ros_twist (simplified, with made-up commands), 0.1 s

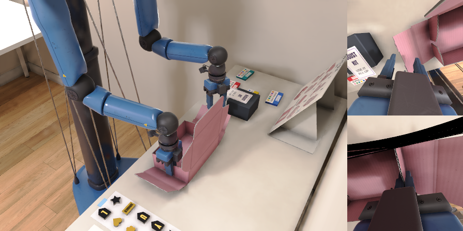R 441 -125 24, 6 0 -100, 0 -100 0, 6. L 439 211 111, 9 -3 -100, -51 -86 -2, 50. Base. Camera 893 -769 937, -43 64 -64, 83 56 0

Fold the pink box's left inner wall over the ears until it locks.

right_twist: {linear: {x: 0.000, y: 0.000, z: 0.000}, angular: {x: 0.00, y: 0.00, z: 0.00}}
right_gripper: {position: 0.001}
left_twist: {linear: {x: 0.002, y: 0.134, z: -0.018}, angular: {x: -0.09, y: -0.09, z: 1.22}}
left_gripper: {position: 0.050}
cmd_vel: {linear: {x: 0.000, y: 0.000}, angular: {z: 0.00}}
